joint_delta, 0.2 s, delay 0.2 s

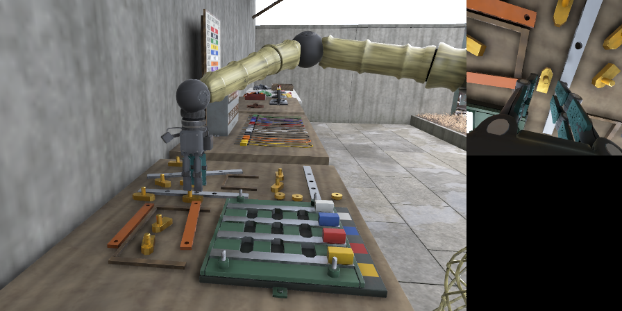R joints 101 35 64 78 103 74 55, 894 -231 59, 0 0 -100, -28 -96 0, 36. Torso joints 648. Base. Camera 907 664 373, -13 -96 -26, -99 13 1

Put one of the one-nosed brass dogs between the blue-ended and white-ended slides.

R488497495497494487502489 B500500500
